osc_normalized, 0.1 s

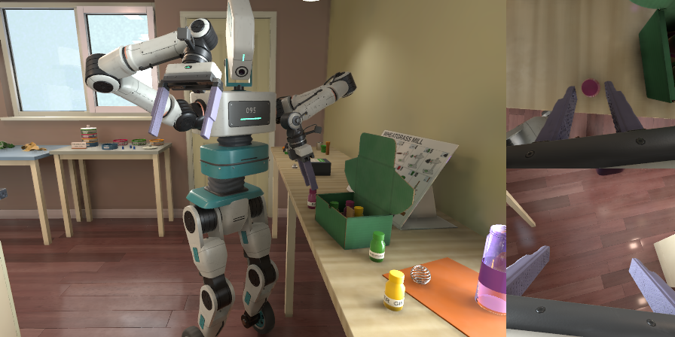R 425 -430 344, 24 -42 -87, -87 -50 0, 128. L 347 137 96, 15 31 -94, 89 -46 -1, 46. Base. Camera 1063 -727 420, -76 61 -23, 63 78 0

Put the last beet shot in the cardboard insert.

[0.000, 0.000, 0.000, 0.000, 0.000, 0.000, -1.00, 0.004, 0.015, -0.043, 0.000, 0.000, 0.000, 0.29, 0.000, 0.000, 0.000]
